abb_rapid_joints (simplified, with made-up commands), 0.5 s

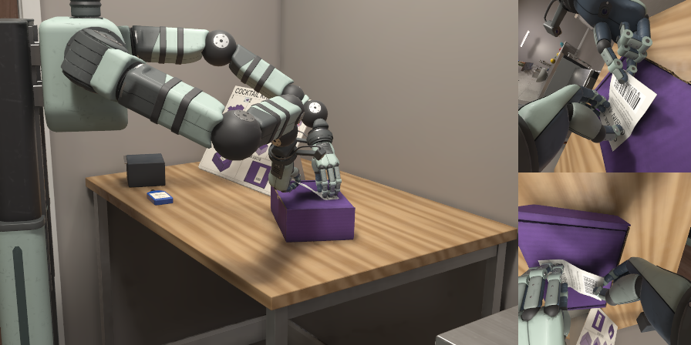R joints 61 29 111 92 60 14 102, 525 7 879, 61 71 -35, -50 0 -87, 0, tips 13 34 104, 15 43 104, 5 38 53, -8 36 47. L joints 94 3 29 50 -13 -41 -83, 595 8 853, 5 -3 -100, -1 100 -3, 37, tips 13 -14 104, 17 -63 105, 4 -64 105, -10 -64 102. Torso joints 760. Base. Camera 104 -1508 1307, 21 95 -25, 98 -21 1
T_ROB_R: MoveAbsJ [60.9,28.7,111.3,92.5,60.4,13.6,102.3], v10, fine, tool0;
T_ROB_R: g_MoveTo 0.0;
T_ROB_R: Set_thumb [13.2,34.0,103.7];
T_ROB_R: Set_index [14.8,43.1,104.2];
T_ROB_R: Set_middle [5.4,37.6,53.1];
T_ROB_R: Set_ring [-8.2,35.7,47.3];
T_ROB_L: MoveAbsJ [93.8,2.9,28.9,50.2,-13.0,-40.6,-83.0], v10, fine, tool0;
T_ROB_L: g_MoveTo 36.8;
T_ROB_L: Set_thumb [13.2,-14.1,104.2];
T_ROB_L: Set_index [17.4,-63.2,105.2];
T_ROB_L: Set_middle [3.7,-63.8,105.1];
T_ROB_L: Set_ring [-10.2,-64.1,102.1];
Set_torso [760.1];
Set_base [0.0,0.0,0.0];

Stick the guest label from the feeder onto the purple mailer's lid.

T_ROB_R: MoveAbsJ [61.2,28.5,111.2,91.7,60.5,12.9,101.7], v10, fine, tool0;
T_ROB_R: Set_thumb [13.6,39.1,101.5];
T_ROB_R: Set_index [15.8,36.3,101.3];
T_ROB_R: Set_middle [5.4,37.7,53.1];
T_ROB_R: Set_ring [-8.1,34.9,47.9];
T_ROB_L: MoveAbsJ [91.5,2.3,28.9,47.4,-13.0,-41.4,-83.3], v30, fine, tool0;
T_ROB_L: g_MoveTo 35.7;
T_ROB_L: Set_thumb [12.1,-15.5,104.1];
T_ROB_L: Set_index [17.4,-64.1,105.3];
T_ROB_L: Set_middle [3.6,-63.3,105.2];
T_ROB_L: Set_ring [-10.3,-64.0,102.1];
Set_base [-0.2,0.0,0.0];
